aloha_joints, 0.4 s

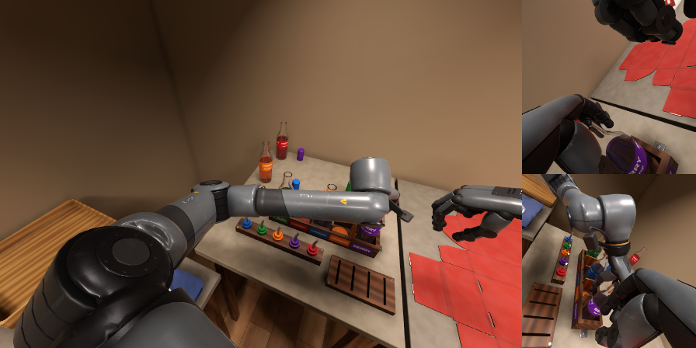R joints 84 75 -74 110 121 -52 -30, 556 -108 243, 1 6 -100, 26 96 6, 16, tips 17 31 124, 25 64 125, 6 63 125, -13 40 67. L joints 48 37 -51 108 30 -76 51, 607 18 143, 6 -2 -100, -95 29 -6, 65, tips 17 -6 124, 27 -87 125, 6 -87 125, -13 -41 65. Torso joints 687. Base. Head 38 40. Camera 118 52 602, 60 47 -64, 61 -79 0
[0.832, 0.641, -0.897, 1.888, 0.530, -1.330, 0.899, 0.67, 0.017, -0.006, 0.124, 0.027, -0.087, 0.125, 0.006, -0.087, 0.125, -0.013, -0.041, 0.065, 1.464, 1.316, -1.283, 1.921, 2.106, -0.901, -0.517, 0.17, 0.017, 0.031, 0.124, 0.025, 0.064, 0.125, 0.006, 0.063, 0.125, -0.013, 0.040, 0.067, 0.687, 0.000, 0.000, 0.000, 0.660, 0.699]

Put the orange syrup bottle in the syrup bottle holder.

[0.924, 0.660, -0.832, 1.926, 0.637, -1.432, 0.888, 0.67, 0.017, -0.007, 0.124, 0.027, -0.088, 0.125, 0.006, -0.087, 0.125, -0.013, -0.041, 0.066, 1.465, 1.316, -1.283, 1.921, 2.106, -0.902, -0.517, 0.17, 0.017, 0.031, 0.124, 0.025, 0.063, 0.125, 0.006, 0.063, 0.125, -0.013, 0.040, 0.067, 0.687, 0.000, 0.000, 0.000, 0.660, 0.699]
